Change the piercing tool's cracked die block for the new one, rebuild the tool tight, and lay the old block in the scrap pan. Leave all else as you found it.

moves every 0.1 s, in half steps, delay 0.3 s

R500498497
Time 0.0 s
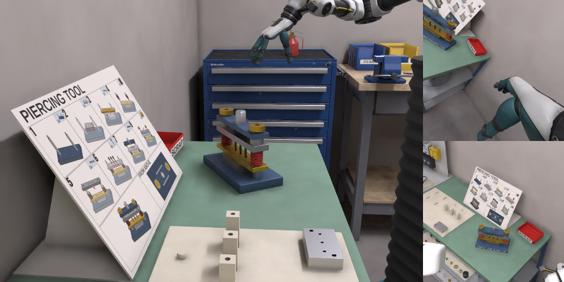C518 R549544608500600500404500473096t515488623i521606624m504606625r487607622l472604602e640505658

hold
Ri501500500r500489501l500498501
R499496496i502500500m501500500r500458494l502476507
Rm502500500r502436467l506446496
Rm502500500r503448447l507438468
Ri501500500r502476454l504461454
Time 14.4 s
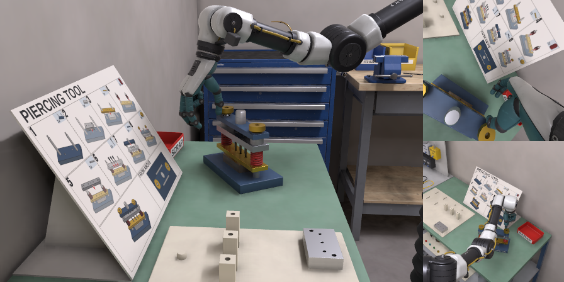C518 R497562502532594514414535462046t511520623i524582625m506582625r490540566l478539559e579525518

R506498517t494493500
Rt494497500
Rt496499500
Rt498501500
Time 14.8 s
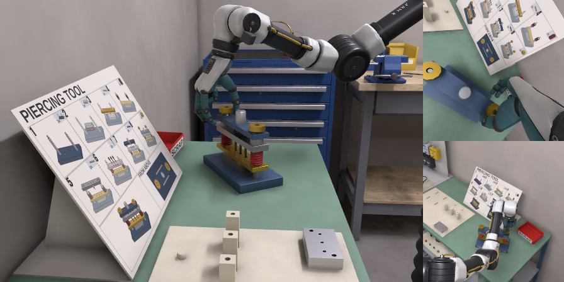C518 R504562509532594514414535463053t521513625i524582625m506582625r490540566l478539559e583532528

hold
R494496506
R472494517
R452492514
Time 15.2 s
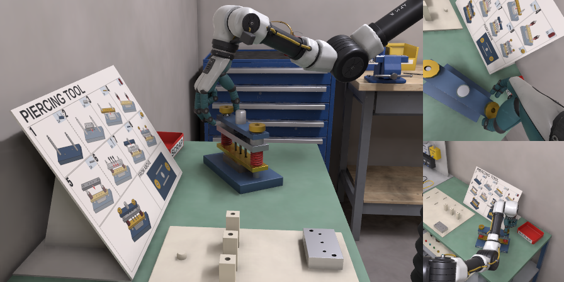C518 R504562509532594514414535463055t515511625i524582625m506582625r490540566l478539559e583532529

R445492490t498505500
R458494460t500508500
R491496442t503509500
R522496445500500503500t506505500
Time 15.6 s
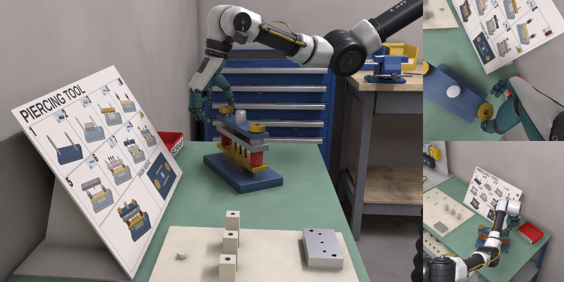C518 R499562512532594514414535463061t515506624i524582625m506582625r490540566l478539559e580527526

R545494472497500508500t507501500
R552488499494500517500t502498500
R545490526490500521500t500497500
R532490547488500525500t498496500
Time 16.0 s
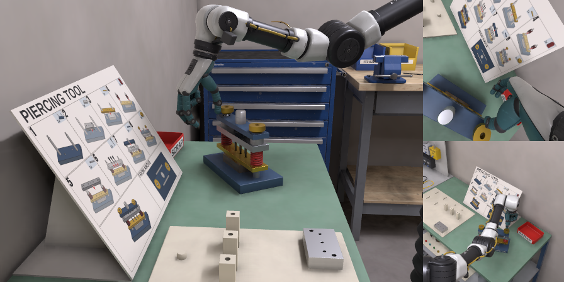C518 R494562503532594513414535463051t514515624i524582625m506582625r490540566l478539559e577522518

R525484548487502530500
R522480531484500532500t495500500
R523482511488508525500
R521488504494524511500t500501500
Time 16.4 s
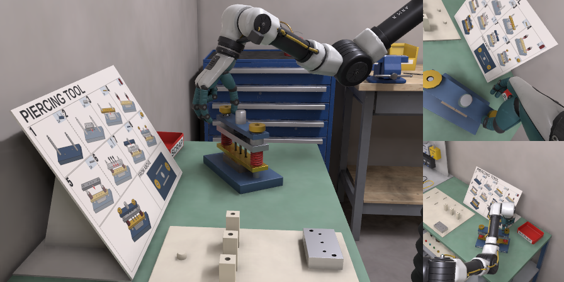C518 R503560506517598508410519461055t519511624i524582625m506582625r490540566l478539559e588536534

R513494502499546501500
R504498499500562500500
R501498499500554500500
hold
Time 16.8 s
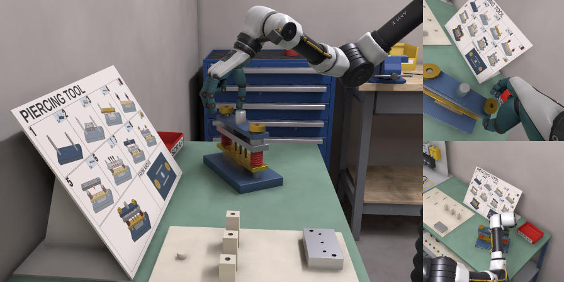C518 R506557511500600500405500468055t514511624i524582625m506582625r490540566l478539559e596540550

hold
hold
hold
R503496497
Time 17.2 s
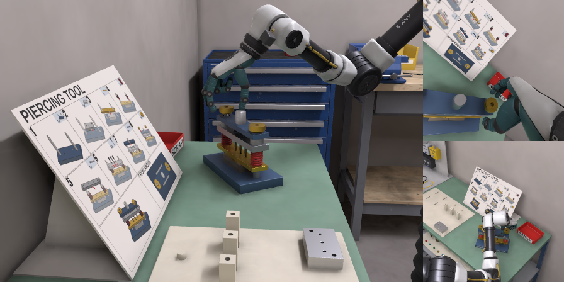C518 R507558510500600499400500501054t515512624i524582625m506582625r490540566l478539559e597544541

hold
hold
R503498497
R503498497500502500500
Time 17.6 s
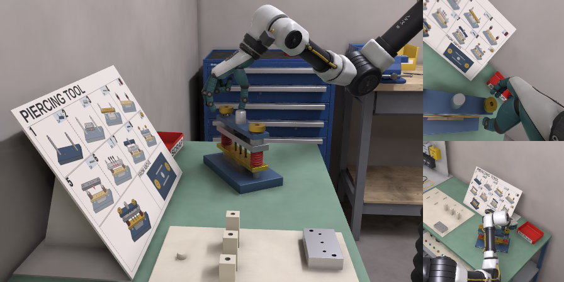C518 R507558511500600500400500501054t515512624i524582625m506582625r490540566l478539559e597544541

hold
hold
Rt500505500i500495500m500495500
hold
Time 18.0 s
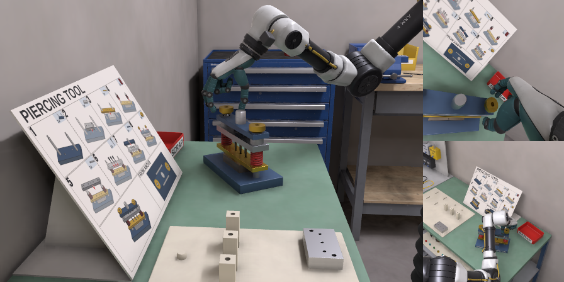C518 R507558510500600500400500501054t515512624i524582625m506582625r490540566l478539559e597544540

Rt500505500i500495500m500495500
Rt500504500i500495500m500495500
Rt500504500i500495500m500495500
Ri500495500m500495500
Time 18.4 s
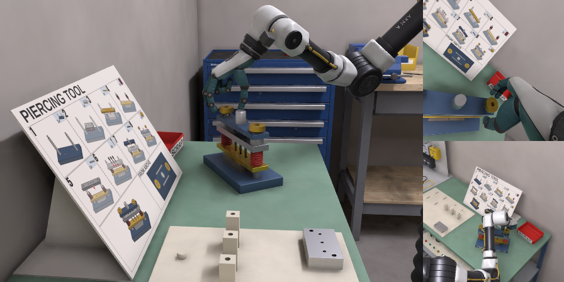C518 R507558510500600500400500501048t515515624i524578625m506578625r490540566l478539559e597544540

Rt500504500i500495500m500495500
Ri500495500m500495500
Rt500504500i500495500m500495500
Rt500504500i500501500m500500499
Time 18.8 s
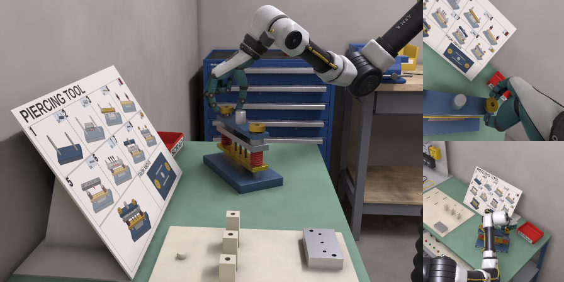C518 R507558510500600500400500501038t515520624i524572625m506572625r490540566l478539559e597544540

Rt500504500i500501500m500501499
R504496499500492500500i499497500m500496499
R503496500500456500500t501511498i499491499m500491498r500501498l501501498
R503496500500416500500t502520494i498486497m500486496r500500497
